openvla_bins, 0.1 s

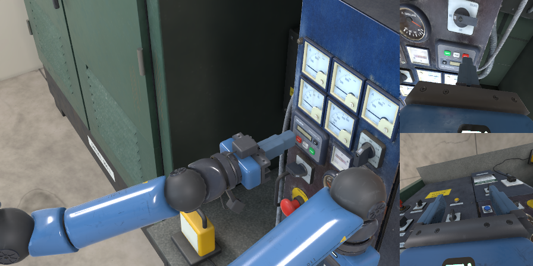R 226 253 922, 3 75 66, -51 -55 66, 94. L 165 13 1053, 86 -39 33, -51 -55 66, 0. Camera 1947, -3 -75 -66

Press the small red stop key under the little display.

128 128 128 128 128 128 255 131 127 129 128 128 128 0
